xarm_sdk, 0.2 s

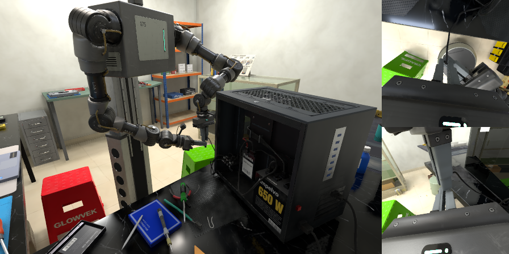R 331 108 859, 76 61 -22, 65 -74 18, 4. L 333 112 888, 10 -5 -99, -44 -90 0, 10. Base. Camera 730 -763 1321, -45 82 -36, 88 47 -2
right.set_servo_cartesian([331.2, 108.1, 859.3, 141.0, -73.6, 78.8])
right.set_gripper_position(30)
left.set_servo_cartesian([333.3, 111.9, 887.8, -179.9, -6.1, -26.0])
left.set_gripper_position(76)
base.move(0.0, 0.0, 0.0)

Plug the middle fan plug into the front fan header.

right.set_servo_cartesian([331.4, 108.0, 859.5, 141.3, -73.6, 78.6])
right.set_gripper_position(0)
left.set_servo_cartesian([332.0, 112.3, 891.7, -179.9, -6.2, -26.0])
left.set_gripper_position(139)
